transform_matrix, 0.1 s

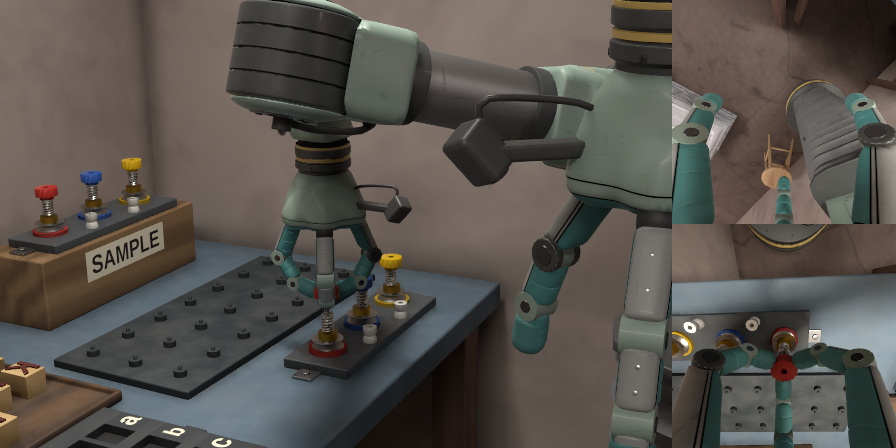R 215 -516 72, 0 0 -100, 99 -10 0, 21, tips 0 -18 131, 16 9 131, -16 9 131. L 444 87 258, 0 0 -100, 0 -100 0, 142, tips 0 82 147, 71 -41 147, -71 -41 147. Base. Camera 826 362 468, -56 -78 -28, -81 59 -2
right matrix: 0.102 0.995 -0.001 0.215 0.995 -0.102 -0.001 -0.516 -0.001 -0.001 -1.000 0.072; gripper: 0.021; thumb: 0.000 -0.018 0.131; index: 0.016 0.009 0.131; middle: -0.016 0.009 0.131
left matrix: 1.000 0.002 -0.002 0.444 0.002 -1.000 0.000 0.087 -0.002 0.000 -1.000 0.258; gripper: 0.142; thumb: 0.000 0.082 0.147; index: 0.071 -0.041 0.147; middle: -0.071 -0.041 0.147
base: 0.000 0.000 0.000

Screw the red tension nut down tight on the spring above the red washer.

right matrix: -0.007 1.000 0.000 0.215 1.000 0.007 -0.004 -0.517 -0.004 0.000 -1.000 0.065; gripper: 0.006; thumb: 0.000 -0.005 0.122; index: -0.003 -0.002 0.116; middle: 0.003 -0.003 0.117
left matrix: 1.000 0.002 -0.003 0.444 0.002 -1.000 -0.001 0.087 -0.003 0.001 -1.000 0.258
